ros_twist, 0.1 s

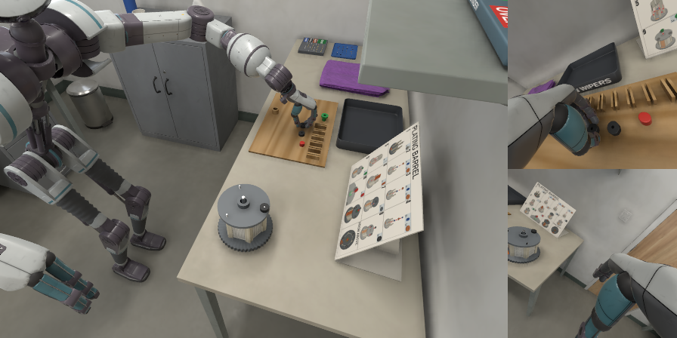R 515 -496 340, 0 0 -100, 100 0 0, 119, tips 21 -14 152, 30 130 154, 6 130 155. L 836 453 39, 0 1 -100, -91 -41 0, 17, tips 22 -41 152, 34 -77 155, 9 -78 154. Base. Camera 915 -585 844, -20 65 -73, 96 27 -2

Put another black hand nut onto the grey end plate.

right_twist: {linear: {x: 0.000, y: 0.000, z: 0.000}, angular: {x: 0.00, y: 0.00, z: 0.00}}
right_gripper: {position: 0.119}
right_thumb: {thumb_x: 0.000, thumb_y: 0.000, thumb_z: 0.000}
right_index: {index_x: 0.000, index_y: 0.000, index_z: 0.000}
right_middle: {middle_x: 0.000, middle_y: 0.000, middle_z: 0.000}
left_twist: {linear: {x: 0.000, y: -0.001, z: 0.013}, angular: {x: 0.00, y: 0.00, z: 0.00}}
left_gripper: {position: 0.001}
left_thumb: {thumb_x: 0.000, thumb_y: 0.000, thumb_z: 0.000}
left_index: {index_x: 0.000, index_y: 0.000, index_z: 0.000}
left_middle: {middle_x: 0.000, middle_y: 0.000, middle_z: 0.000}
cmd_vel: {linear: {x: 0.000, y: 0.000}, angular: {z: 0.00}}
